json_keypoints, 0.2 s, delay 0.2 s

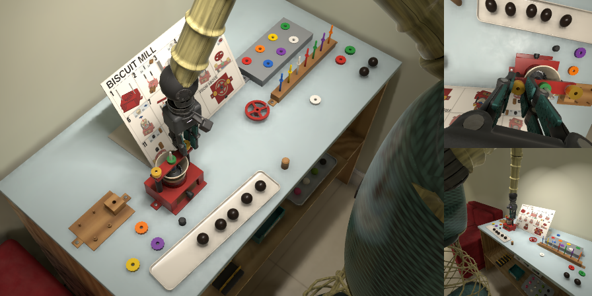R 672 -21 959, 0 0 -100, 27 96 0, 22. Base. Camera 146 552 2062, 33 -46 -83, -81 -58 0
{"arm": {"points": [672.7, -21.2, 1078.7, 666.6, -41.1, 958.7, 678.1, -0.5, 958.8]}, "base": [0.0, 0.0, 0.000]}

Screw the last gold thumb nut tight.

{"arm": {"points": [672.5, -21.1, 1079.1, 674.0, -47.9, 959.0, 669.5, 6.4, 959.2]}}
